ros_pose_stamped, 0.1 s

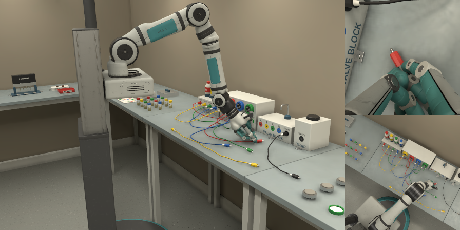R 644 -106 15, 55 -34 -77, -66 40 -64, 19, tips 0 29 93, 10 -2 148, -4 -8 130, 7 -13 112, -9 -2 147. Base. Camera -125 -1477 578, 25 93 -27, 96 -27 -3
pose: {position: {x: 0.6436, y: -0.1059, z: 0.0146}, orientation: {x: -0.459, y: 0.820, z: -0.297, w: 0.166}}
gripper: {position: 0.0193}
thumb: {thumb_x: 0.0000, thumb_y: 0.0292, thumb_z: 0.0931}
index: {index_x: 0.0096, index_y: -0.0022, index_z: 0.1479}
middle: {middle_x: -0.0037, middle_y: -0.0085, middle_z: 0.1303}
ring: {ring_x: 0.0070, ring_y: -0.0128, ring_z: 0.1121}
little: {little_x: -0.0085, little_y: -0.0023, little_z: 0.1473}
base: {forward: 0.0000, left: 0.0000, turn_left: 0.000}

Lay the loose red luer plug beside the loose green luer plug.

pose: {position: {x: 0.6468, y: -0.1049, z: 0.0144}, orientation: {x: -0.461, y: 0.820, z: -0.296, w: 0.168}}
gripper: {position: 0.0233}
thumb: {thumb_x: 0.0000, thumb_y: 0.0276, thumb_z: 0.0980}
index: {index_x: 0.0058, index_y: -0.0018, index_z: 0.1461}
middle: {middle_x: -0.0088, middle_y: -0.0120, middle_z: 0.1242}
ring: {ring_x: 0.0107, ring_y: -0.0138, ring_z: 0.1058}
little: {little_x: -0.0032, little_y: -0.0019, little_z: 0.1447}
